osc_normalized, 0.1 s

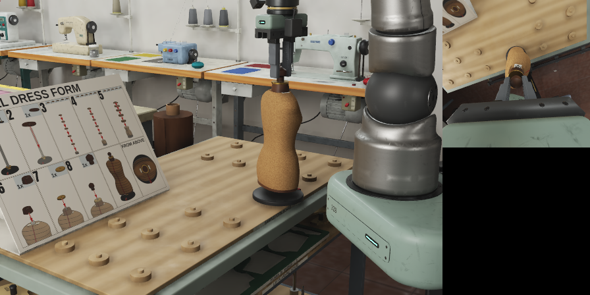R 139 -318 298, 0 0 -100, -91 -41 0, 25. Base. Camera 580 881 492, -24 -93 -27, -97 25 -1

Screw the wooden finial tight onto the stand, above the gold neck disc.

[0.000, 0.000, 0.000, 0.000, 0.000, -0.004, 0.64, 0.000, 0.000, 0.000]
